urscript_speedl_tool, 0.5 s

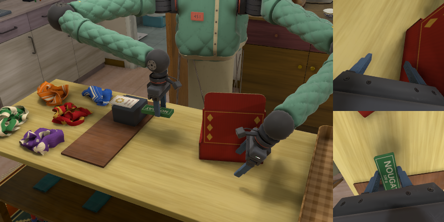R -54 710 1171, -1 100 0, -39 -1 -92, 46. L 211 763 906, -46 86 24, 21 -16 96, 90. Base. Camera 825, -2 52 85, 100 4 0

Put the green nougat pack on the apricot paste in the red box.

speedl(in_tool([0.229, -0.053, 0.000, 0.00, 0.00, -0.24]), a=5) # right
rq_move(152) # right
speedl(in_tool([-0.002, -0.001, 0.000, 0.00, 0.00, 0.00]), a=5) # left
rq_move(47) # left
set_base([0.000, 0.000, 0.000])
